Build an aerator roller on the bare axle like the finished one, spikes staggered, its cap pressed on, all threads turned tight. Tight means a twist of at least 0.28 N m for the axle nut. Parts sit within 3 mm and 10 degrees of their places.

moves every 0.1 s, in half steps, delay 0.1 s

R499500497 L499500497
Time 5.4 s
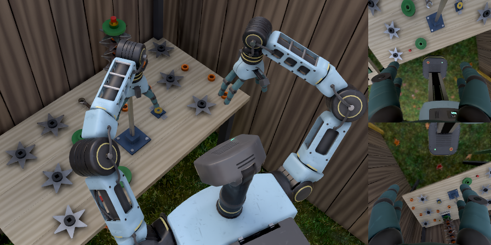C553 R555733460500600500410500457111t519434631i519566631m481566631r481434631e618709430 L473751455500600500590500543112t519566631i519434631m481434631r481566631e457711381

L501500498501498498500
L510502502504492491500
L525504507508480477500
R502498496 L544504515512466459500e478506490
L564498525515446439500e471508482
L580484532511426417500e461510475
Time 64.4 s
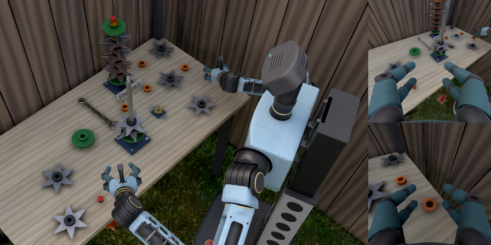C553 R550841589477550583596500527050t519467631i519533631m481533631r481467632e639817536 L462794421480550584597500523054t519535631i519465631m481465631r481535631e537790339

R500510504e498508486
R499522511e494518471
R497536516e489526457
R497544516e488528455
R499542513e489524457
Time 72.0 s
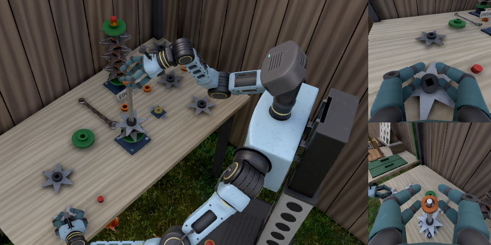C553 R462767498414550492491500600031t519476631i519524631m481524631r481477631e552801525 L414848407463550578590500543000t519511626i519495624m481475631r481525631e509802366

R504628502e564574509 Lt500513506i500481509m500503501r500497501
R504640502e570576506 Li500480509r500496501
R502644501e573570503 Lm500504501
R504644500e572562500 Lm500506500r500494500
R504640500e569552498 Lm500507499r500493499
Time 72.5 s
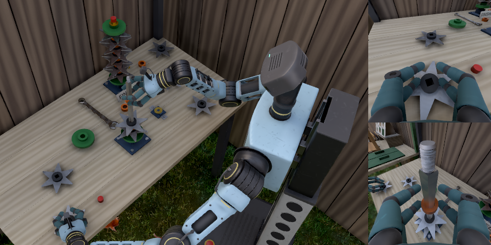C553 R462791499414550492491500600031t519476631i519524631m481524631r481477631e563813526 L414848406463550578590500543024t519521631i519481631m481474632r481526632e509802366

R504622500 Lm500508498
R503602499t500494500i500506500m500503500r500496501 Lr500492498
R502572501t500491500i500509500m500509500r500491501 Lm500509498r500491498
R502550501m500510499r500489500 Lm500510498r500490498
R504528502m500508500r500492500 L504500502m500510497
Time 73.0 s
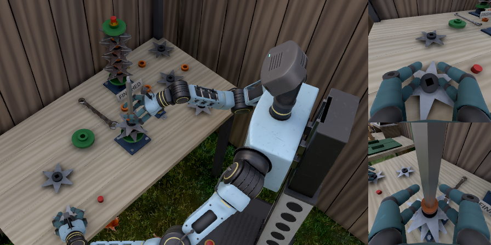C553 R462815498414550492491500600039t519472631i519527631m481526631r481474631e574822525 L414848406463550578590500543028t519522631i519478631m481474632r481526632e509802366

Ri500503500m500504500r500497500 Lm500511497r500489497
Rt500499500m500501500 Lm500512497
Lm500512497r500488497
Lm500513496r500488497
Lm500514496r500487496
R508496502 L502492501
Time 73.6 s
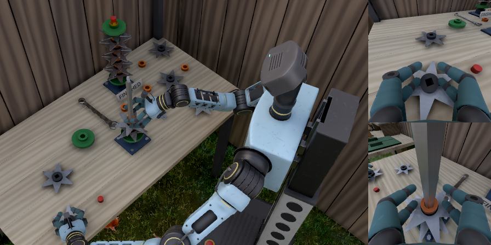C553 R462818498414550492491500600049t519467631i519533631m481533631r481467631e576823525 L414848406463550578590500543028t519522631i519478631m481474632r481525632e509802366

R521494503 L502480501m500515496r500486496
R546488506 L505456504m500516495r500486496
R574482507 L508430510r500485496
R588482520e560514527 L515412525m500517495r500485495
R584488538500504500500e564512534 L523404541r500484495
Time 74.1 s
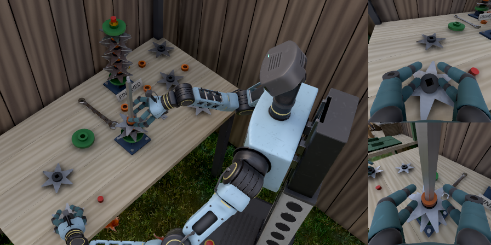C553 R468817499414550492491500600049t519467631i519533631m481533631r481467631e580824526 L414843407463550578590500543028t519522631i519478631m481475632r481525632e510800363

R565502565500508500500e562506537 L532404561m500518495
R541518593500514500500e560500538 L539404577m500518494r500483495
R523530614500516500500e552496539 L543404588m500519494
R510540628500518500500e544492538 L547404594502500501500r500482494
R504542631500520500500e537490534 L549404595m500519494r500481494
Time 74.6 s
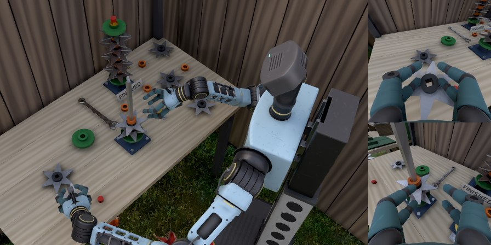C553 R480818513413550497497500600049t519467631i519533631m481533631r481467631e593826534 L420824419462551578590500543028t519522631i519478631m481475631r481525632e514794354

R501542632500520500500 L549404595m500520494
R501542632500522500500 L552404592m500520493r500480493
R501542632500522500500 L555404591m500521493
R501542632502520501500 L559402587500500500500r500479493
R501542632502520501500e508486526 L563404584m500522493
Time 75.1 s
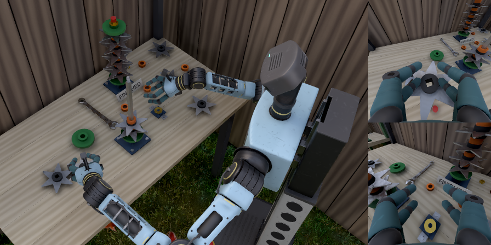C553 R480827540414550509510501599049t519467631i519533631m481533631r481467631e600824540 L430805439462550578590500544028t519522631i519478631m481475631r481525631e512788352

R497544626502520501500e501486522 L567402579r500478493
R493548616500518500500 L571402576503498499500m500523492
R489548592500514500500 L574404573r500478492
R488546560 L579404569m500524492r500477492
R490534531 L582404566
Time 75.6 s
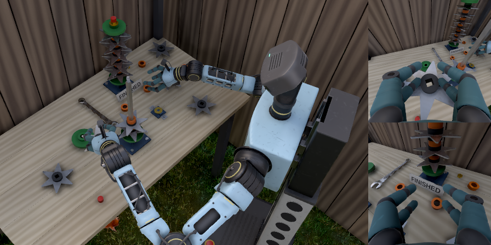C553 R478837565416550519523500597049t519467631i519533631m481533631r481467631e600821545 L443785455461551577589500545028t519522631i519478631m481475631r481525632e507785355

R495520511 L585404563m500525492r500476492
R499508502500502500500 L586404561m500525491r500476491
L589406560r500475491
L586408557m500526491
L582412555r500474491
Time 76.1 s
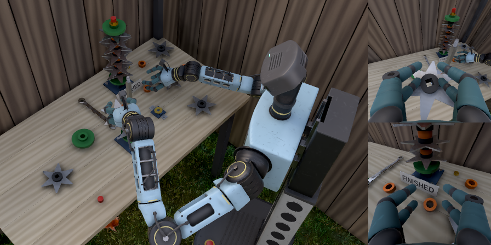C553 R477841569416550521525500597049t519467631i519533631m481533631r481467631e598821544 L462764470461550577589500545028t519522631i519478631m481475632r481525631e497781369

L572424548500500500500m500527490r500474490
L556440537r500473490
L538462522
Lm500528490
Lm500528489r500472489
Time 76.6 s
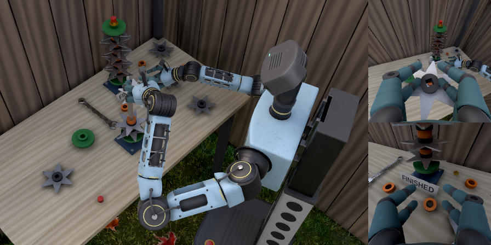C553 R477841569416550522525500597049t519467631i519533631m481533631r481467631e598821544 L473752478461550577589500545028t519522631i519478631m481475632r481525632e491776380

Lm500529489
Lr500471489
hold
R500500500 L501498503m500530488r500470488
R496508500 L494498513
R490520502 L487498529r500469488
R487536505 L474498552m500531487r500469487
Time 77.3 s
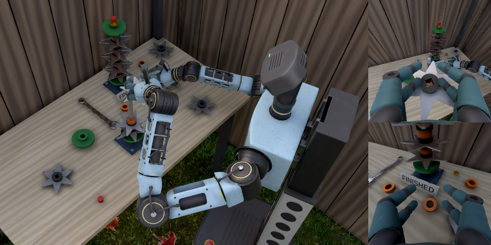C553 R477842569416550521525500597049t519467631i519533631m481533631r481467631e598821544 L474751479461550577589500545028t519522631i519478631m481476632r481525631e491775381

R486544507 L466498570
R489542504 L460498583r500468487
R496534500t500505500i500495500m500495500r500505500 L459498585m500532487
R501522498 L465504572m500532486r500468486
Rt500505500i500495500m500495500r500506500 L473510554m500533486r500467486
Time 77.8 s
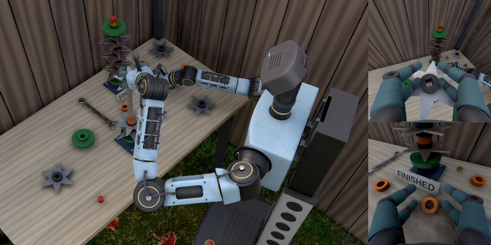C553 R474850570416550521525500597046t519469631i519531631m481531631r481469632e595822542 L465751495462551577589499545028t519522631i519478631m481476632r481525632e488773396

Rt500505500i500494500m500495500r500506500 L486522531
Rt500505500i500495500m500495500 L494532513e502512501
Rt500502500i500498500m500498500r500503500 L499540502m500534485r500466485
Rt500507498i500490497m500490498r500511497 L501544498
Rt500501500i500498500m500498500r500501500 L503554499r500465485
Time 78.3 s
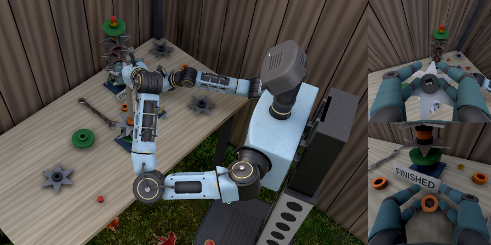C553 R474851570416550521525500597033t519476631i519525631m481526631r481475632e595822542 L463756500461550577589500545028t519522631i519478631m481476632r481525631e488775398

L503566499m500535484r500465484
Ri500503501r500499500 L503592499
L501616498r500464484
L501636498m500536484e525564461
Rm500498500 L503644499m500536483r500464483e528562462
